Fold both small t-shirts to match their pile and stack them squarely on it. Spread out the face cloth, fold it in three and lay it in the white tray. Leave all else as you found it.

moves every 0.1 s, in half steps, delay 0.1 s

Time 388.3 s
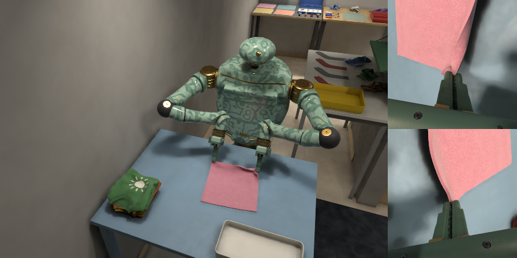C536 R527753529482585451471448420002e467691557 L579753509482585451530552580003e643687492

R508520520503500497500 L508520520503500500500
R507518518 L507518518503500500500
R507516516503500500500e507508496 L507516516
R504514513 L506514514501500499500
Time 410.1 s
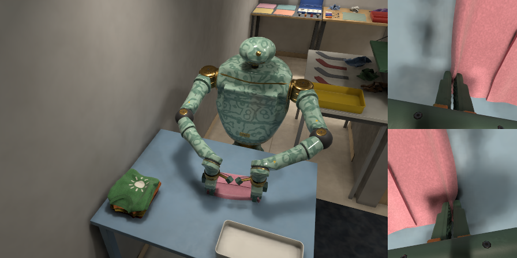C536 R522762482501600506480506402004e489692542 L570762472501600507521493598005e636686491

L501504501
hold
R500504503 L501502501
R500500503e499494499 L501500501
R500496503e496492499 L501496501
R500494503e496494501 L501492501
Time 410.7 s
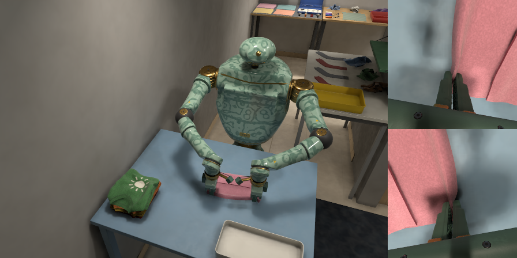C536 R523762482501600506480507402004e489692542 L570762472501600507521493598005e636686491

R500490503 L500490503
R500486503497500500500 L500488503497500500500
R500486503 L501486504494500500500
R500484506493500501500 L501482504493500501500
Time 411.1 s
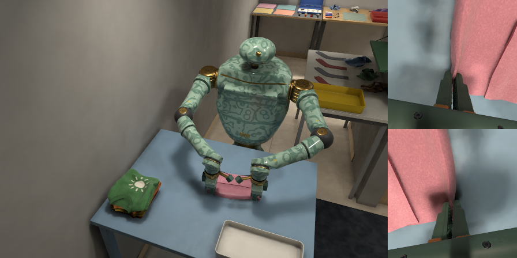C536 R522760482501600506480506402004e488690542 L570760473501600506521494598005e636685491

R501482507490500501500 L501480507491500503500
R501480510489500503500 L503480511490500501500
R503478511489500503500 L503480514489498503500
R504478516489500503500 L503478514487500504500
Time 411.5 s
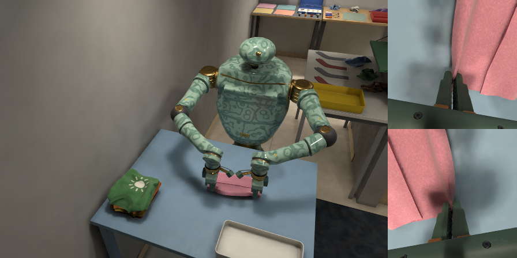C536 R523756484500600499480499402004e483688544 L571756474500600500521500598004e639682491

R504480518487500504500 L504478516486500503500
R505480523486500503500 L504480521486500503500
R505480525486500503500 L505482525486500503500
R507484527484500504500 L507484527486500503500
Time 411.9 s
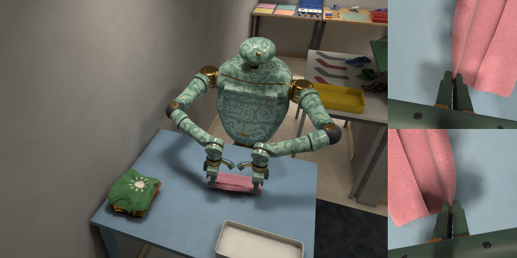C536 R523751488498599489480489403004e477685547 L571751478497599489521511597004e643679491

R507486530484500504500 L507484530483500503500
R507488533484500504500 L507488533483500503500
R508490534484500504500 L508492534484500504500
R510494533484500504500 L507494533484500504500
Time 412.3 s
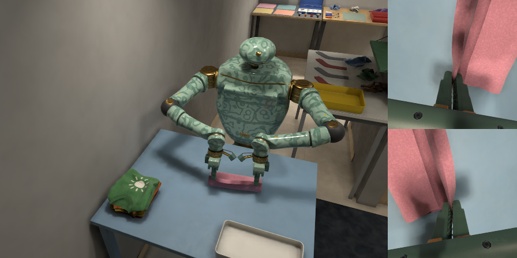C536 R525748494495597477480476405004e471684551 L573748484495597477520524595004e646676491

R510498533484500504500 L507496533484500501500
R507502533484500504500 L507500533484500501500
R505504531484500504500 L507504530484500504500
R507506530484500504500 L505508528484500504500e484502498
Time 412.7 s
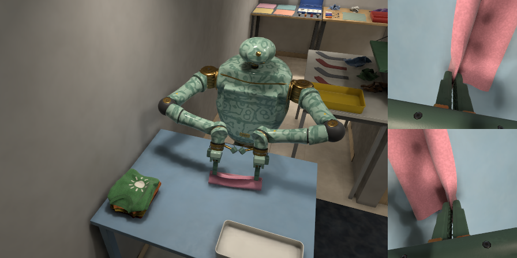C536 R526748502492593464481463409004e467685555 L574748492493593464519537591004e645676491

R507510527486500503500 L507510527484500501500
R504512521486500503500 L505510523484500501500
R504514518487500504500 L506512520486500503500
R504512516487500504500 L504514516486500503500
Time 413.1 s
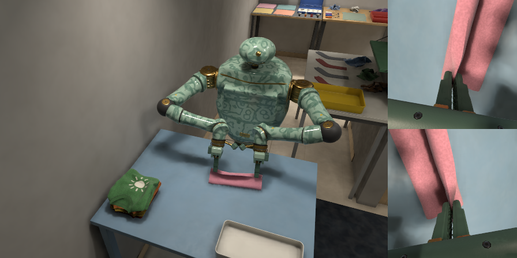C536 R528750508491588454482453414004e466688557 L576750498491588454518547586004e640677490

R504512516487500504500 L504512513486500503500
R501512510487500504500 L503512511489500503500
R503512509489500503500 L503512509490500501500
R503510506490500501500 L500510506491500503500
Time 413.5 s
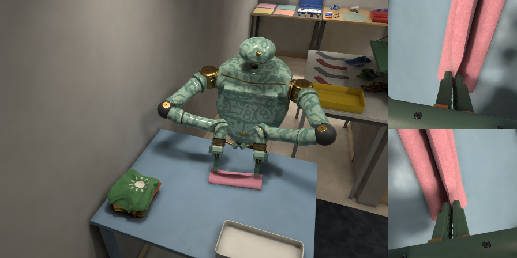C536 R528753510488584447483445418004e466692558 L576753500489584446517555582004e637680490

R501510504491500503500 L501510504491500503500
R500508503493498501500 L500508503493500501500
R500506503494500500500 L501506501493500501500
R500504503496500501500
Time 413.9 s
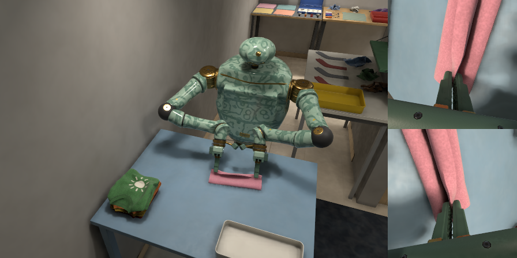C536 R528755511488580441484440422004e466695559 L576755501488580441516560578004e635683491

R501502501 L501502501
hold
hold
hold
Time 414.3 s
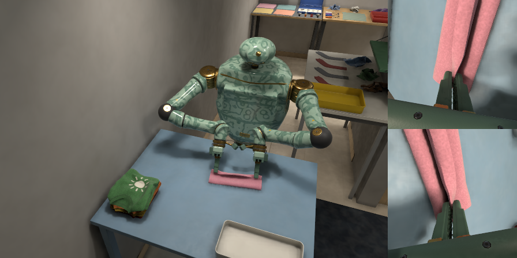C536 R528756511487579440484439423004e466696560 L576756501487579440516561577004e635684491

R499496496500500500510 L499496496500500500510
R497494489500500500520 L497494491500500500520
R497494489 L497492489
R499494490 L499494490
L500496494
